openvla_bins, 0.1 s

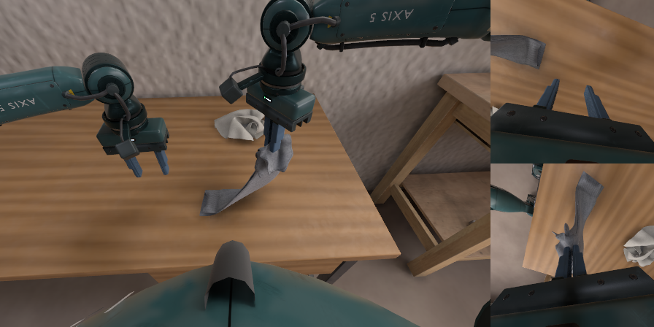R 54 -40 424, 0 68 73, -63 -57 52, 5. L -210 14 480, 0 69 72, -99 9 -8, 49. Base. Head -3 47. Camera 1292, 0 -68 -73

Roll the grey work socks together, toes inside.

126 115 126 129 131 131 0 128 128 128 128 128 128 112 128 128 128 128 128
